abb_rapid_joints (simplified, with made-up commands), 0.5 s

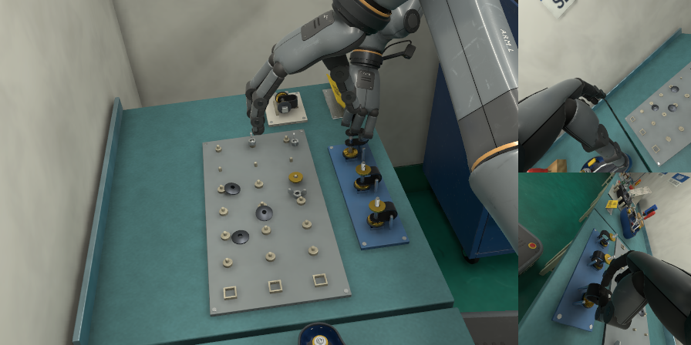R joints 8 90 -49 132 84 -24 -56, 383 -235 68, 24 -1 -97, 8 100 1, 8, tips 17 28 108, 25 60 110, 6 45 63, -14 43 56. L joints 53 54 -40 137 49 -104 75, 497 92 369, 0 0 -100, -100 0 0, 96, tips 17 13 122, 29 -106 123, 6 -107 125, -18 -107 121. Torso joints 743. Camera 516 642 753, 7 -75 -66, -100 -1 -8
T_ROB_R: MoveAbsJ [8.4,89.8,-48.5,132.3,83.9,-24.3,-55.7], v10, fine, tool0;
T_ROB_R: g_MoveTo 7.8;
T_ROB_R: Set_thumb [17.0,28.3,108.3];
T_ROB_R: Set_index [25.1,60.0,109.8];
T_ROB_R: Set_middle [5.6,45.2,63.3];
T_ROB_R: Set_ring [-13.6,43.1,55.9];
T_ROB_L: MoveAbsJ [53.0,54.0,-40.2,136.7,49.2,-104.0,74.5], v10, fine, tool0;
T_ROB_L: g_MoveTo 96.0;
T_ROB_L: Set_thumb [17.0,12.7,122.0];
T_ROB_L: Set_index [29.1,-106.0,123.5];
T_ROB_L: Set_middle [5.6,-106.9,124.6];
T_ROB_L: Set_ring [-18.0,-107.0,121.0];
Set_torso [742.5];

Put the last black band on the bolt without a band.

T_ROB_R: MoveAbsJ [7.8,87.4,-49.6,130.8,78.7,-23.4,-54.1], v30, fine, tool0;
T_ROB_R: g_MoveTo 0.0;
T_ROB_R: Set_thumb [18.2,37.3,104.4];
T_ROB_R: Set_index [24.1,51.9,105.6];
T_ROB_R: Set_middle [5.6,45.2,63.5];
T_ROB_R: Set_ring [-13.5,43.3,56.6];
T_ROB_L: MoveAbsJ [53.0,54.0,-40.2,136.6,49.2,-103.9,74.5], v10, fine, tool0;
